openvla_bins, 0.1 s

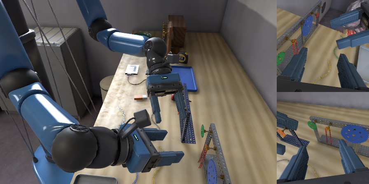R 72 128 454, 81 14 57, 42 54 -73, 60. L 88 68 523, 16 91 -38, -98 11 -14, 60. Base. Camera 566, -1 -80 -60

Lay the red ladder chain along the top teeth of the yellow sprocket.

128 128 128 128 128 128 162 128 128 128 128 128 128 162 128 128 128
